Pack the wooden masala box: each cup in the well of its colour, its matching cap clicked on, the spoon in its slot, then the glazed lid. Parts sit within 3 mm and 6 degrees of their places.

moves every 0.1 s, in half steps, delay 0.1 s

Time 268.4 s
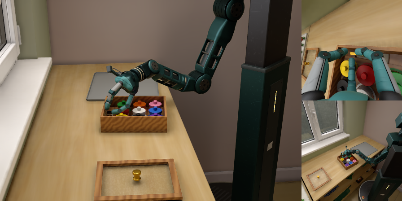C522 R463657630443566451528572564027t500478652i519511652m481511652e554657698

R502450506t500493500i507504500
R503452505i502501500
R502470503
hold
hold
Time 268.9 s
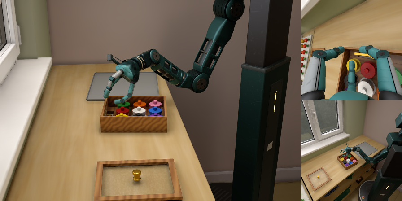C522 R463647632443566451528572564045t500469652i527515653m473515653e551655697

hold
R499500498504496499500t500494500i505503500m495503500
R497500500507490500500t500489500i509505500m491505500
R493500500512482499500t500485500i513508500m487508500
R491502501514476500500t500489500
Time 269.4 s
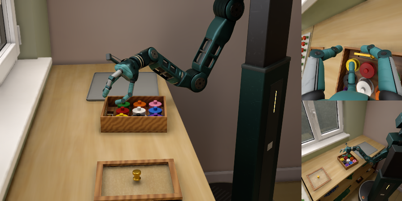C522 R463647631447569451524568569064t500459652i535520653m465520653e548654697

R490500502517474500500
R490500502519472499500
R490498502519472499500
R491498501516472499500
R491500501516474499500
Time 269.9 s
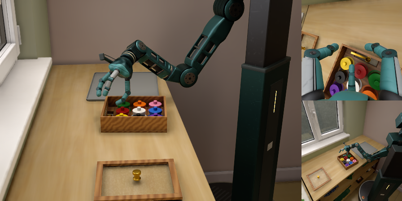C522 R460647632459577450504556583077t500453652i540523653m459523653e537647696

R490500500517474500500
R490500500519474499500
R491500501519472499500
R491500501516472499500
R490500500516474499500
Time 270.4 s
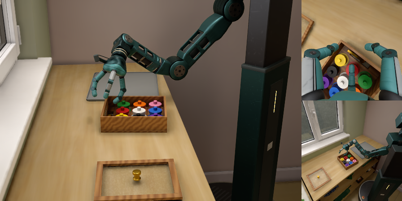C522 R458647632471584455483542589077t500453652i540523653m459523653e526637693

R488498501519474499500
R490498500519472499500
R490500500517474500500
R493502500517474500500
R493506500516474499500
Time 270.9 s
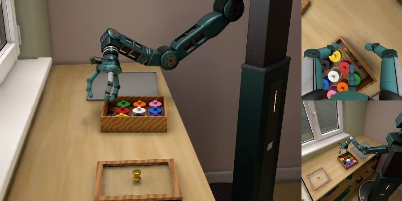C522 R456648632482591463461528588077t500453652i540523653m459523653e517624690

R493516500514478500500
R496534501510488500500
R498550501
R498552501
R498542501500500500500
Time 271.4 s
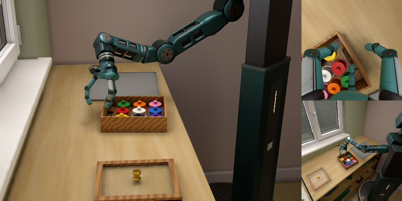C522 R455657632486594468452521585077t500453652i540523653m459523653e515620688

R498524501
hold
hold
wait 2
R500508500
R501516502
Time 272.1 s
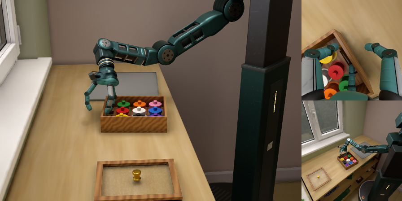C522 R454660632485594468452521585077t500453652i540523653m459523653e515621688

R503522500
R501520502
R502514506
R502506513
R501500516
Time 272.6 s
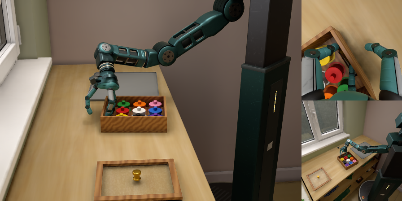C522 R455665633486594468452521585077t500453652i540523653m459523653e516623689

R500500517
R500500514
R502502513
R501502512
R501500512
